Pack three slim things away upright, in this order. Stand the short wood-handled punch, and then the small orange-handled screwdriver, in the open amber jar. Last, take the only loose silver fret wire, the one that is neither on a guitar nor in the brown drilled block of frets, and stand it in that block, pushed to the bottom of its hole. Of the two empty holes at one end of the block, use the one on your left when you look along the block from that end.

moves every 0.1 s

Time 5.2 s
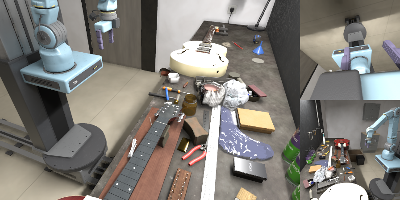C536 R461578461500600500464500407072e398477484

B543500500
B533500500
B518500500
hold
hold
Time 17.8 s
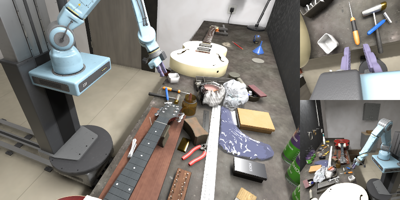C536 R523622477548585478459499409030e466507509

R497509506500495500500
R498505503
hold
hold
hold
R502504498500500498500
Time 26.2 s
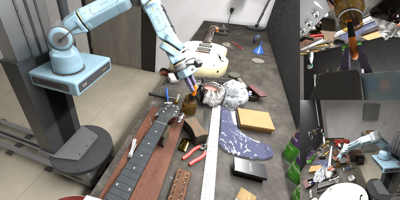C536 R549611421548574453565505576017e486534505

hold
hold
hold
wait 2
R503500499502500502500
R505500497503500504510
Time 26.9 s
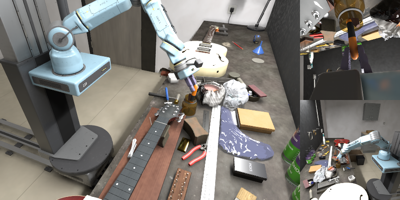C536 R549611421547575454565505576017e486533504

R503500497502500503508e501497490
hold
hold
hold
hold
hold
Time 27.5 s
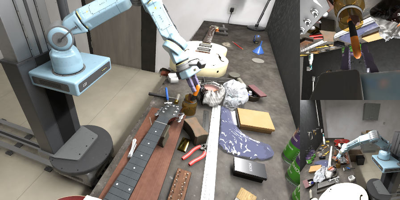C536 R550611420545577456565505576025e486532502

R499498501
R497494502
R494487505
R491482507500501501492
R483480506500505500500
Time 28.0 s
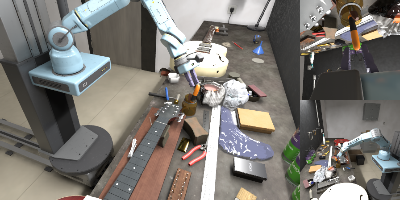C536 R548606422545578455565506575025e484528504

R474484503498511500485
R463493497496519499500
R455504493494525498500
R450513489492528496500
R449518488490529494500e506542536
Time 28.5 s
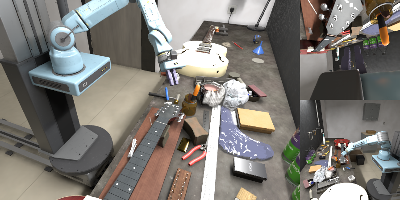C536 R524605420526570433591506541010e480532519

R455522489490524494500e507541526
R463525491492517495503e507529512
R473528493495510497500e508523504
R480528495497505498497e509535507
R482530495498503499500e509549511
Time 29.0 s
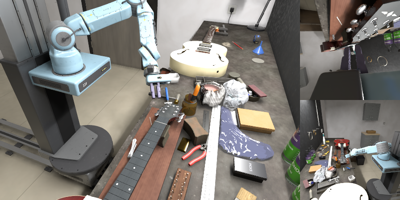C536 R508619416514561422598501519009e485550527

R481531495498503499500e506555513
R482530496498503499500
R485527497499502499500
R489520497499501499500
R493513498
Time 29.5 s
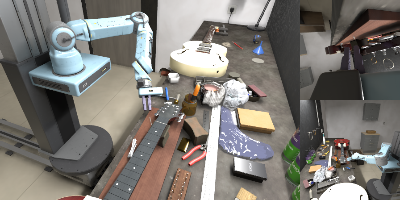C536 R501632415512558420599500515009e486575532

R496507500500501500500
R498503500
hold
hold
R500500499
hold
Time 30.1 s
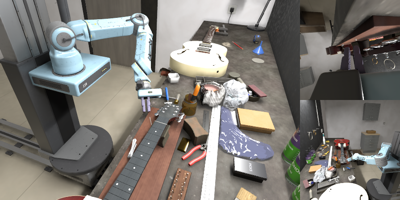C536 R500634414512558420599500514009e486577532

R501501499
R502501498
R503502496
R503502496500499500500
R503502496
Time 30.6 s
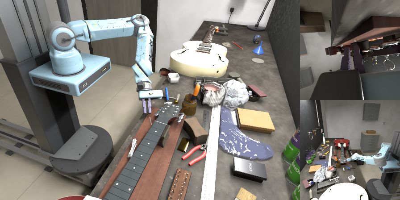C536 R501635413512558420599500515009e487578530

R504501496
R504501496
R503501496
R503502496
R503502496
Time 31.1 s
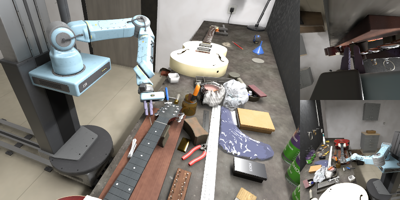C536 R503636411512558420599500515009e488579528

R503502497
R502502497501499500500
R502503498
R501504499
R500505499
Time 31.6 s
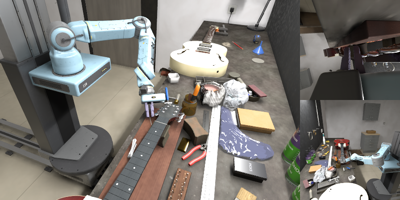C536 R504637409513559420599500516009e489580526

R500505499
R500504500
R500500500
hold
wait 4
R500500500500500500491
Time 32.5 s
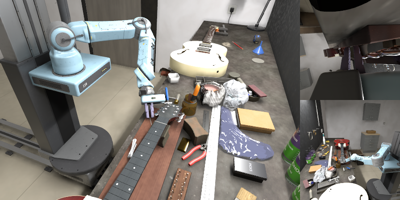C536 R504638409513559420599500516009e489581526

hold
hold
hold
hold
hold
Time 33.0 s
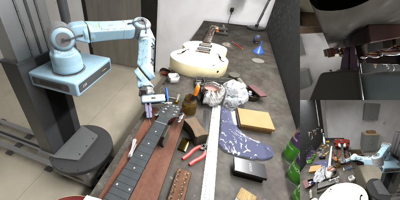C536 R504638409513559420599500516001e489581526

hold
hold
R500497502
R500491504
R500482505500502498500
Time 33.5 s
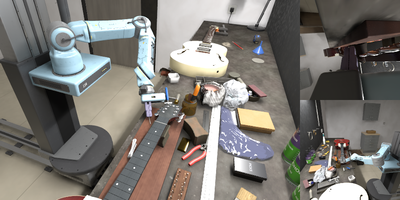C536 R504636410513559420599500516000e489579527

R499473506501504495500
R500464505503507491500
R502458502504511486500
R505462494505516480500
R509471486507520476500
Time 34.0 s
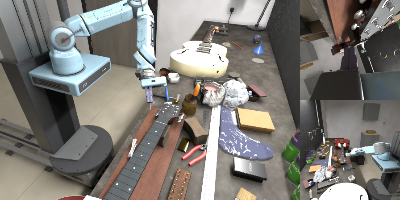C536 R504617411513561422597477498000e486548522

R513480476509524472500
R515488469509526469500
R517493466509528468500
R517495466509529469500
R516494465510529469500
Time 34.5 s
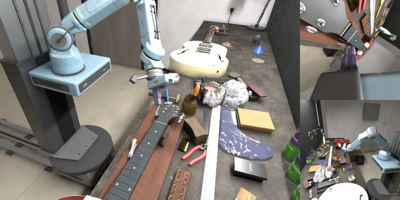C536 R511611394511567426556435449000e483525490

R516495465510530469500
R516495466509530471500
R516495465509531471500
R516495465509531471500
R516495464509532471500
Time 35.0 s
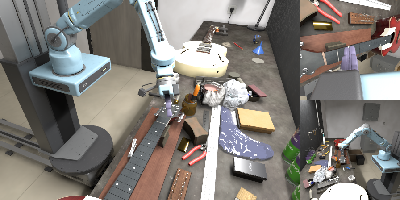C536 R519609377511572432485433427000e479521463

R515496465509532473500
R515496465509532473500
R515496465509532474500
R514499466508531476500
R512506470507527480500
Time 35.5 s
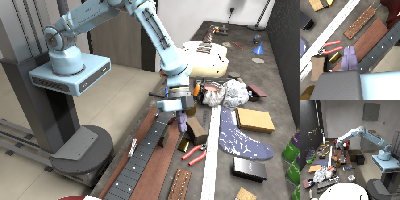C536 R528607356510578439415475454000e478530444

R511513474506523483500
R508523479504516488500
R506529484502510493500
R505530488502507495500
R504527490501506496500
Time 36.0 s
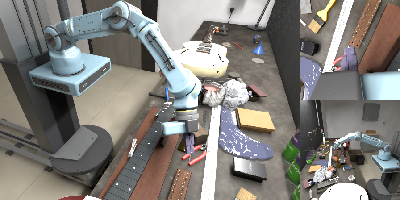C536 R532618346509580441402496479000e480547434

R502519493501504497500
R502512497
R501505499
R500502499
R500500499500501500500
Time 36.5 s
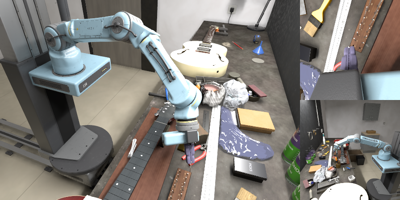C536 R533626343510581442401500484000e481553431

hold
hold
hold
hold
R499501500501499500500
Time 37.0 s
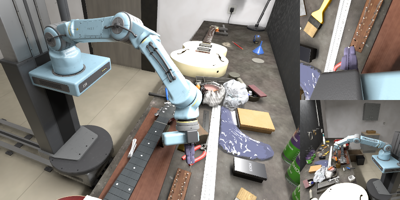C536 R533626343509581442401500484000e481554431

R498502500503499500500
R497503500505500501500
R497503500506500501500
R498505500505500501500
R499505500
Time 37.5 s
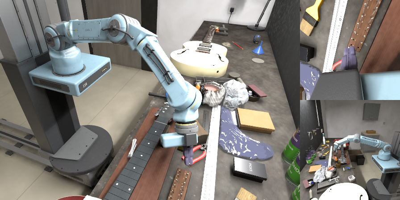C536 R532627343508585449401500484000e479554427

R501505501
R500503500
R500502499
R500501500
R500501500
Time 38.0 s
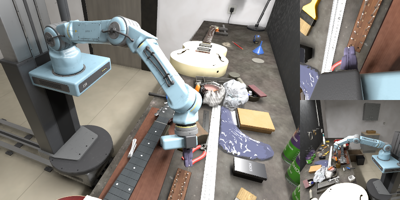C536 R532629343508586449401500484000e479556427

R500502500
R500504500
R500505500
R500505500
R500505500
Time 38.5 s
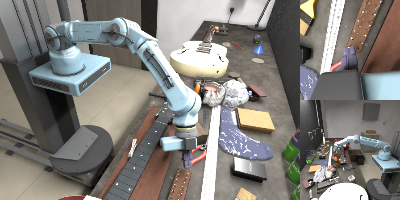C536 R532631343508586449401500484000e479557427

R500504500
R500504500
R500503500
R500503500
R500502500
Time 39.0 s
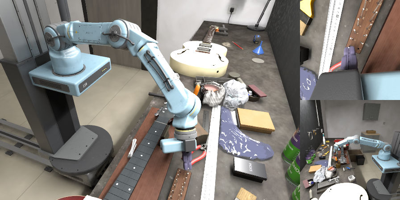C536 R532633343508586449401500484000e479558427

R500500500
hold
hold
hold
hold
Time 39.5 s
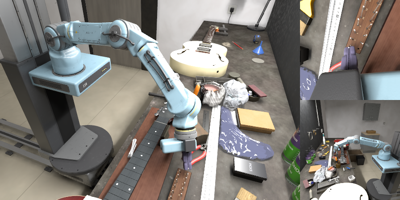C536 R532633343508586449401500484000e479558427

hold
hold
hold
hold
R500500500500500500510
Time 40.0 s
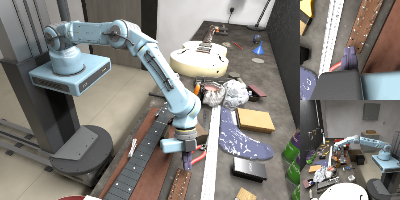C536 R532633343508586449401500484000e479558427

R500500500500500500503
hold
R500498500
R500495501500500500505
R500489503
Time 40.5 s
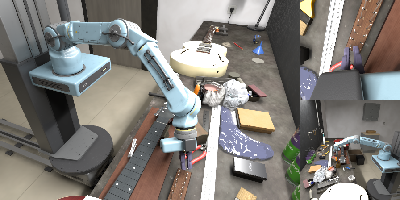C536 R532632343508586449401500484008e479557427

R499483506500499500522
R498475511
R498468515
R498468518
R497472518
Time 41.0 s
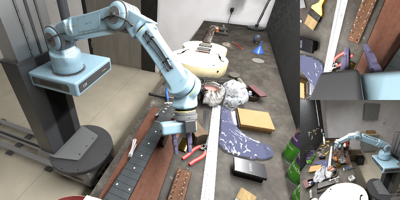C536 R531620348509586449401500483030e479543433

R497481514
R498489509
R500495504
hold
R500499500
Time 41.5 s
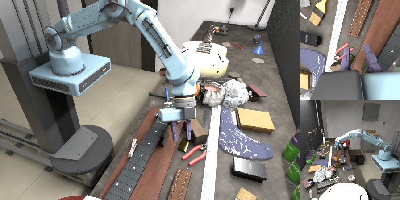C536 R530612354509586449401500483030e478536438

hold
hold
hold
hold
hold
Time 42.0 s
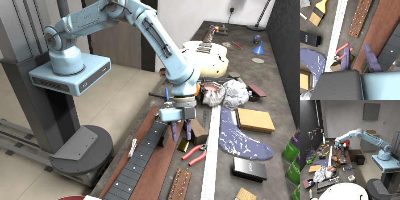C536 R530612354509586449401500483030e478536438

hold
hold
hold
hold
hold
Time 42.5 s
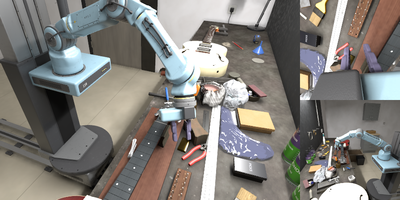C536 R530612354509586449401500483030e478536438

done
